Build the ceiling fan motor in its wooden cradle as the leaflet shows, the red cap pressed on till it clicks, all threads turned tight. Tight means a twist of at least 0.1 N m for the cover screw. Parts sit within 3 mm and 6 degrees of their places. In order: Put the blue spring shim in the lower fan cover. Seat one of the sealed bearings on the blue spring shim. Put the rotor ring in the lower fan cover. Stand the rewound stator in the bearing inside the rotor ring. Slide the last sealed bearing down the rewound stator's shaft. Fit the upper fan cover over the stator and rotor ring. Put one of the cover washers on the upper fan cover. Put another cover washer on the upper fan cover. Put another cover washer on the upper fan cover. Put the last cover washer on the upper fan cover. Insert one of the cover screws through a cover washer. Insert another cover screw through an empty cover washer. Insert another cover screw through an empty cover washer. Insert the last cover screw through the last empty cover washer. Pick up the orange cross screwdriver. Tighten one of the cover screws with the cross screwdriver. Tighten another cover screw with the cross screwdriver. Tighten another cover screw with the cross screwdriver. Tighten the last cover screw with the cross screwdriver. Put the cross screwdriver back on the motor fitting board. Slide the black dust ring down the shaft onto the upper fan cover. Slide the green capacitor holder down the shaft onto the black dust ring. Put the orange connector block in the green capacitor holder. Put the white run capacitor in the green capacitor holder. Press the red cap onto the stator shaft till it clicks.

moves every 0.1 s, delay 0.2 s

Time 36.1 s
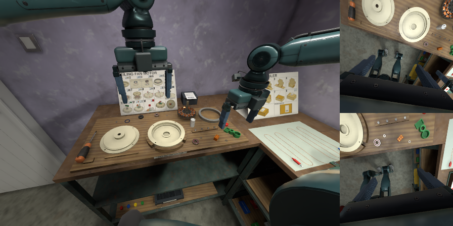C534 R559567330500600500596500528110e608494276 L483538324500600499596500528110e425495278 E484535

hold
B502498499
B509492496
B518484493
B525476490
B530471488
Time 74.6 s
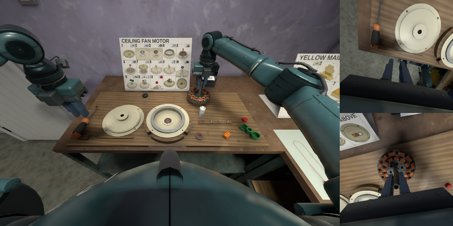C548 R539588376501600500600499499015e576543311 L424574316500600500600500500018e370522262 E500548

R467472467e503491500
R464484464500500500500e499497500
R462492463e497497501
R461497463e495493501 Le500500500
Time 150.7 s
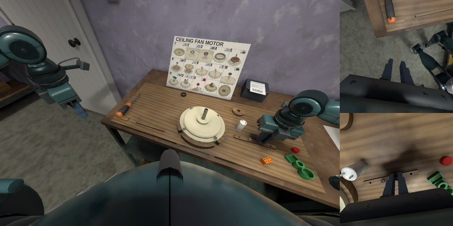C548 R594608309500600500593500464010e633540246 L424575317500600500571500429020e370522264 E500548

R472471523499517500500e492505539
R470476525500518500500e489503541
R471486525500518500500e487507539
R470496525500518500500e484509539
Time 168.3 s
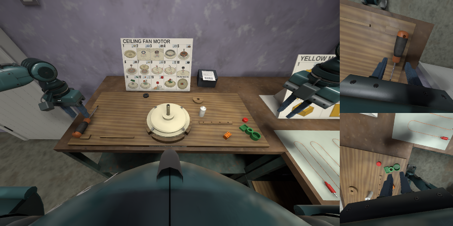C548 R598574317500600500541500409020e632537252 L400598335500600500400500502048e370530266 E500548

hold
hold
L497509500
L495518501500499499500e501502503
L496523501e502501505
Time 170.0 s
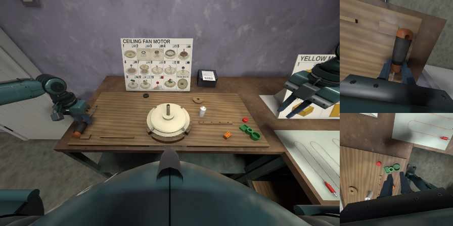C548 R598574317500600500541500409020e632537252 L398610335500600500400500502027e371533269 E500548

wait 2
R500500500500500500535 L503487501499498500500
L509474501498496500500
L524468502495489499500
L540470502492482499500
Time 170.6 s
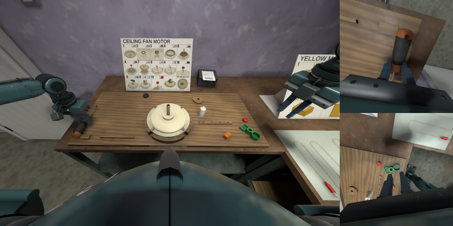C548 R598574317500600500541500409020e632537252 L399609335500600499400500500026e371532269 E500548

L548472503490479498500e519485531
L551474504490477497500e521486531
L551475504490477496500e521486527
R498499501500499501500 L552476503490477495500
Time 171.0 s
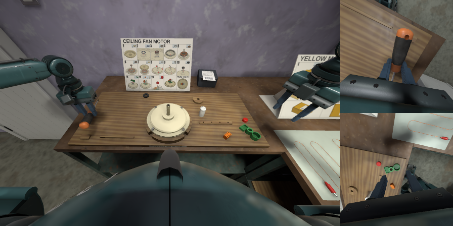C548 R598574317500600500541500409055e632537252 L414595336503599489403501478026e376527277 E500548

R487493505502495503500 L552475504491477494500
R474485510505490507500 L552476505492477494500
R462478515507485510500 L552475505492477493500e519491517
R455474519508481512500 L552475505492477492500e518490514
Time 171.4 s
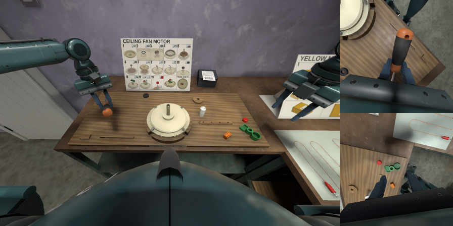C548 R596573318498600501544502410055e632537253 L436585337515596478416501446026e385522288 E500548

R451472520508480513500 L553475506493476491500e516492512
R450471519508480513500 L553475507494476491500e514494510
R450471519508480513500 L552474507495477490500e513494509
R450471519509480513500 L552474508496477490500e512493507
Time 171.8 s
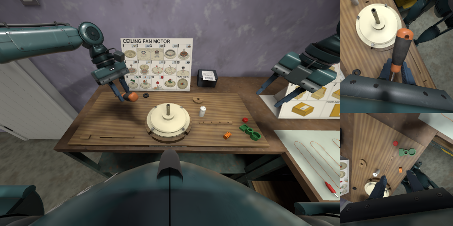C548 R578563325480598509564520425055e629537263 L459574339534591475440500420026e393519295 E500548

R451471518509480513500 L552474508497477490500e512491506
R451471517508480514500 L551475508497478489500e512490505
R451470517508480514500 L546477507498480490500
R452470518509480513500 L539481507499482491500
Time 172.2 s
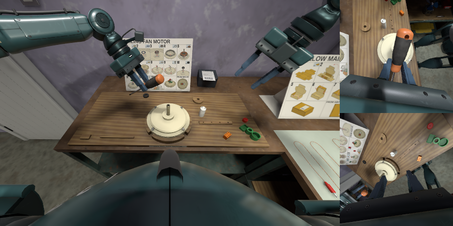C548 R556550333459590512577541451055e623536277 L481563342553583484470500404026e399516298 E500548

R452470517509480513500 L528485506500487494500
R451473516508481513500 L518490503500492496500
R455483513507484511500 L509495502500496498500
R460495509505489508500
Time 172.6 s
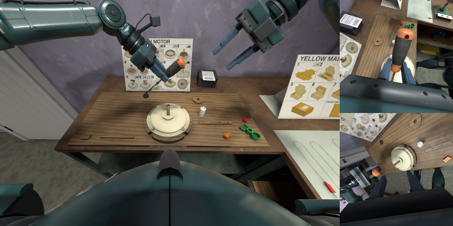C548 R535537341439579506577561481055e612535291 L499555345565576497496500400026e403512300 E500548

R472504505503494504500
R483508502e495502503
R493506501
R498502500
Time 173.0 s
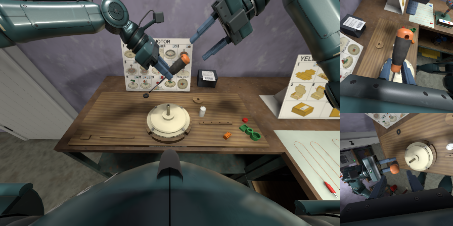C548 R518533345430571500571570500055e601536300 L501554346567574500500500400026e404511300 E500548

R500501500500500501500
hold
hold
hold
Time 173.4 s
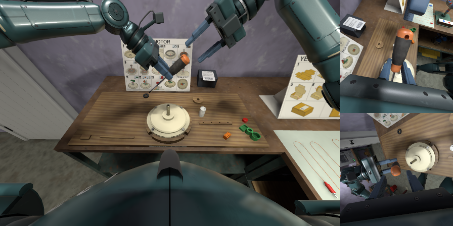C548 R516535345429571500571571500055e601537301 L501554346567574500500500400026e404511300 E500548

R491508500500500499500
R481517501
R476523501
R477523501
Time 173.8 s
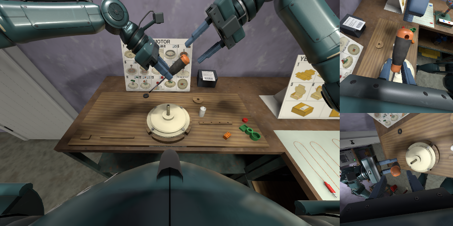C548 R515537345429571500571571500055e600537301 L501554346567575500500500400026e404511300 E500548

R481519500
R487513500500501500500
R493507500
hold
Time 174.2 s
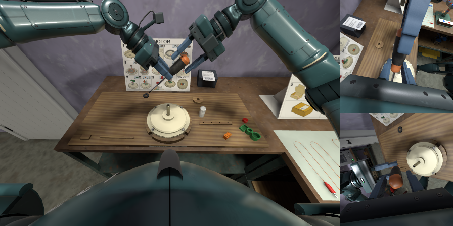C548 R506546346430571500571570500055e596541303 L501554346567575500500500400026e404511300 E500548

hold
hold
R501500500500500500460
R501500500500500500460
R500500500500500500460
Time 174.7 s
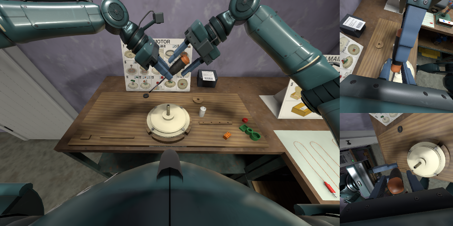C548 R504548346430571500571570500055e596542304 L501554346567574500500500400026e404511300 E500548

R500500500500500500460
hold
hold
hold
